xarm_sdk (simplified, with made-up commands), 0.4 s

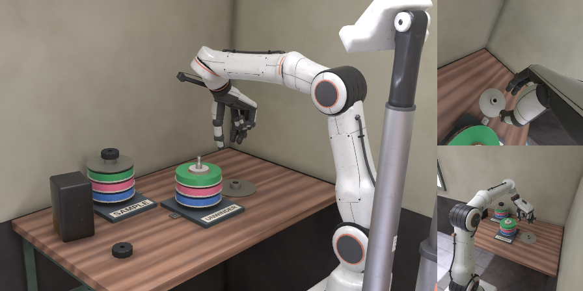R 615 -125 178, -1 1 -100, 14 -99 -1, 57, tips 21 28 177, 34 105 178, 9 106 178, -14 57 94, -30 55 85. Base. Camera -502 1082 757, 65 -68 -34, -71 -70 2
arm.set_servo_cartesian([615.3, -125.5, 178.4, -179.2, 0.7, 7.8])
arm.set_gripper_position(353)
arm.move_thumb(21.3, 27.5, 176.7)
arm.move_index(33.5, 105.4, 178.3)
arm.move_middle(8.7, 105.5, 177.9)
arm.move_ring(-14.2, 57.1, 93.8)
arm.move_little(-30.0, 55.0, 84.6)
base.move(0.0, 0.0, 0.0)

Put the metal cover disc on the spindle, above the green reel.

arm.set_servo_cartesian([619.4, -167.9, 94.6, -180.1, 0.2, 9.8])
arm.set_gripper_position(292)
arm.move_thumb(21.4, 35.2, 175.7)
arm.move_index(33.5, 99.3, 177.3)
arm.move_middle(8.7, 99.7, 176.9)
arm.move_ring(-14.2, 57.1, 90.8)
arm.move_little(-30.0, 56.0, 82.6)
